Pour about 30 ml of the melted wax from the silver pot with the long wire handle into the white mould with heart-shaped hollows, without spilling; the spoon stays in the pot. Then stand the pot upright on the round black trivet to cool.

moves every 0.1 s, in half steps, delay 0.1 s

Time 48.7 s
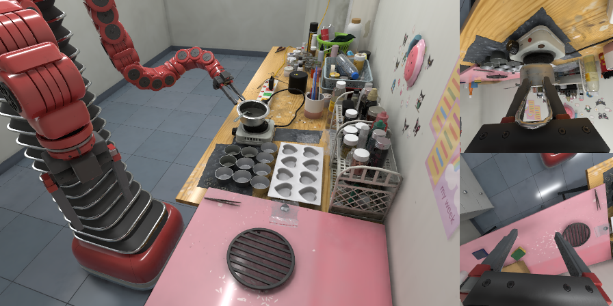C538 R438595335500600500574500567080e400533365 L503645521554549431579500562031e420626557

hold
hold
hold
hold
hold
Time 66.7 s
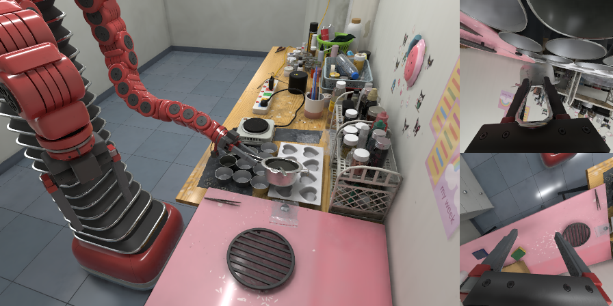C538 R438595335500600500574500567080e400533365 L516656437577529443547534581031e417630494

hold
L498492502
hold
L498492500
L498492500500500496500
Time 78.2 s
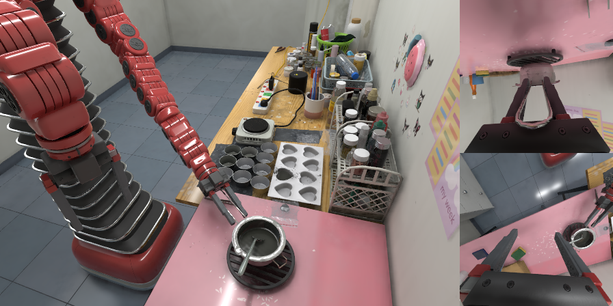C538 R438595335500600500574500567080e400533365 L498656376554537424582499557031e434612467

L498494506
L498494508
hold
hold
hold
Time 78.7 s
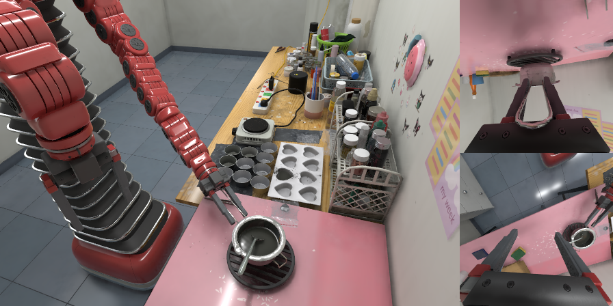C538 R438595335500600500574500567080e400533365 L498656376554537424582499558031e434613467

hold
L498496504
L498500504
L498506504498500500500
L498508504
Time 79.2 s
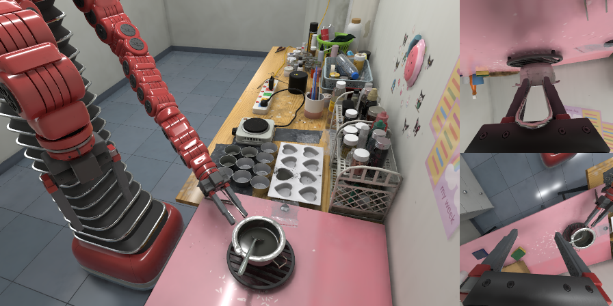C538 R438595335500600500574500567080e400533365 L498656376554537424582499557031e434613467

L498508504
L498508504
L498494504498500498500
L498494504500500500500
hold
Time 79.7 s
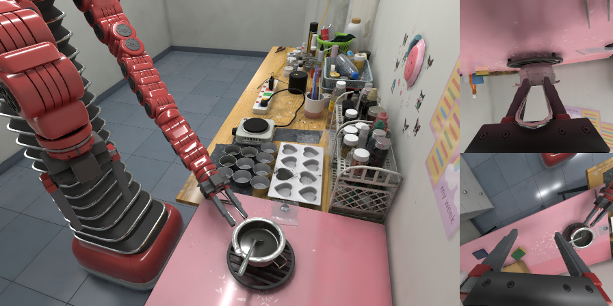C538 R438595335500600500574500567080e400533365 L498658377554535423582500558031e434613466

hold
hold
hold
L498494504502500500525
hold
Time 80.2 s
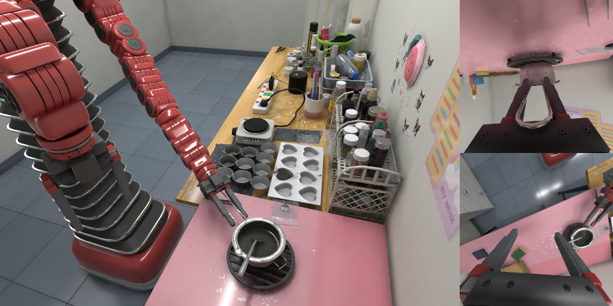C538 R438595335500600500574500567080e400533365 L498658376554536424582500557031e434613466

hold
hold
L498498506498500500526
L490492512
L485482524
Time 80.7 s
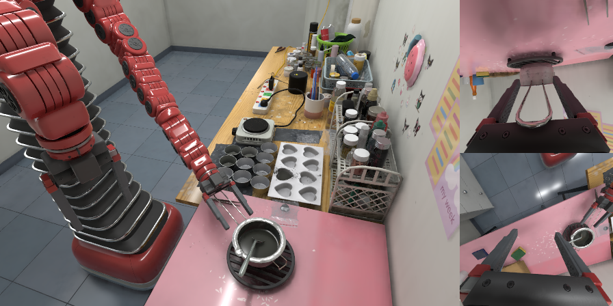C538 R438595335500600500574500567080e400533365 L498657376553537424582500557077e435613466

L477468535500500500500
L473454539
R498496504 L471446539
L473442535e465472529
L475446533e464470523
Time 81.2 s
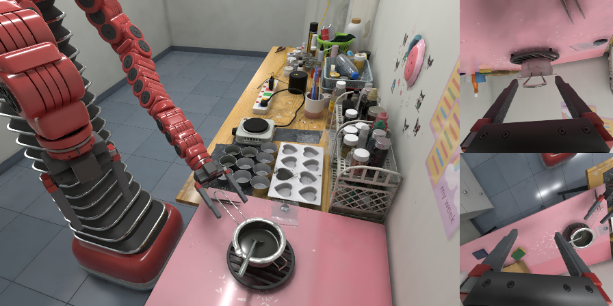C538 R438595335500600500574500567080e400533365 L493651383554537424582500558080e429612474

R498498502 L481448528e458472509
L485446526e444476489
L483448526e433482475
L479456526e431492476
L480470520
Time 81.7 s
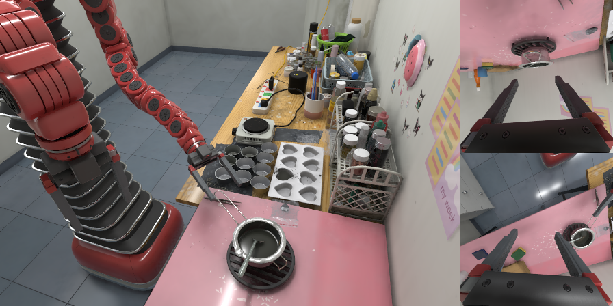C538 R438595335500600500574500567080e400533365 L490640389554537424582500557080e417606474

L488482512
hold
R498496502
L498498502
hold
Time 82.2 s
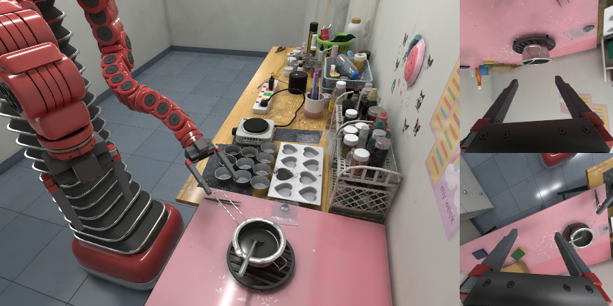C538 R438595335500600500574500567080e400533365 L488637391553537424582500557080e411606472

hold
hold
hold
hold
hold
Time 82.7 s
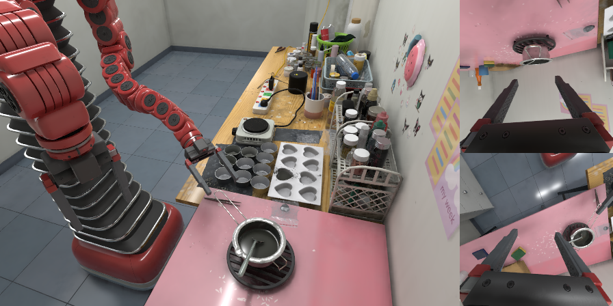C538 R438595335500600500574500567080e400533365 L488637391553537424582500557080e411606472

hold
hold
hold
hold
hold
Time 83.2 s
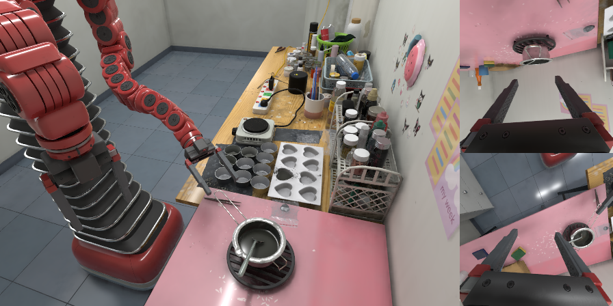C538 R438595335500600500574500567080e400533365 L488637391553537424582500557080e411606472

hold
hold
hold
hold
hold
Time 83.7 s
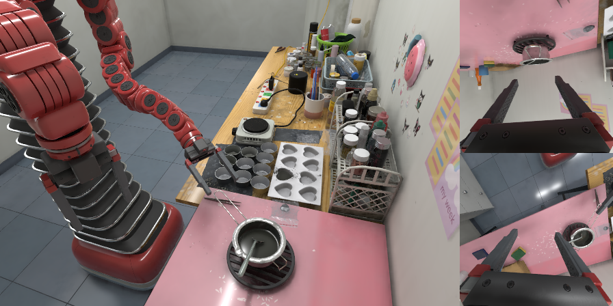C538 R438595335500600500574500567080e400533365 L488637391553537424582500557080e411606472

done
